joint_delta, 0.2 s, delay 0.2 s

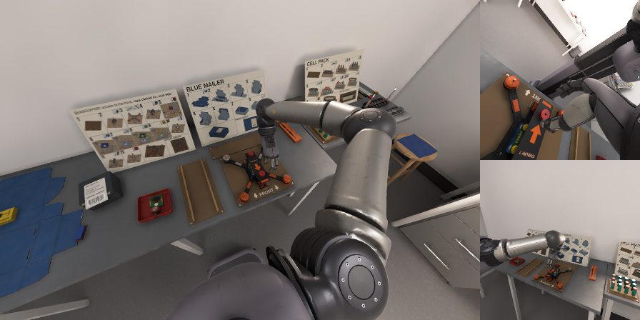R joints 110 55 51 87 125 99 35, 407 -272 141, 0 0 -100, -98 20 0, 58, tips 13 4 105, 20 75 106, 5 75 106, -8 34 55. Torso joints 812. Base. Head -22 55. Camera 117 -29 664, 53 -21 -82, -38 -93 0

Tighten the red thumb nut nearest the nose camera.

R598499399499310562104502t500499500i500501500m500501500r500500500
